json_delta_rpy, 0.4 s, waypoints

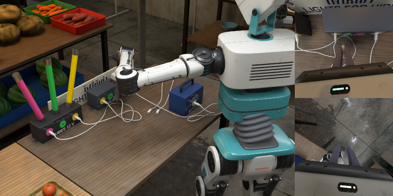R 450 -281 232, 0 0 -100, -35 -94 0, 30. L 328 563 76, 15 17 -97, 75 -66 -1, 11. Base. Camera -1239 670 1068, 83 -14 -54, -16 -99 0

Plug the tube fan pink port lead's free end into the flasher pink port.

{"right": {"position": {"x": 0.1, "y": 0.0, "z": -0.1}}, "left": {"position": {"x": 57.2, "y": -34.9, "z": -16.0}, "rotation": {"roll": -0.5, "pitch": -0.2, "yaw": -7.3}, "grip": 0.00}, "base": {"forward": 0.0, "left": -0.1, "turn_left": 0.0}}
